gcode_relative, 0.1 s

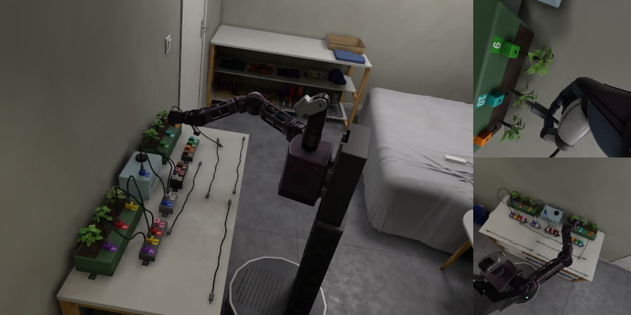R 747 -186 198, 60 -69 -40, 75 66 -2, 0, tips 14 26 91, 16 41 91, 6 38 53, -9 36 47, -18 35 43. Base. Camera -27 1178 1075, 24 -79 -57, -92 -36 12

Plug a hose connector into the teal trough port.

G91 G1 X8.9 Y-6.5 Z-9.6 A-1.7 B-1.8 C0.6 S0.0
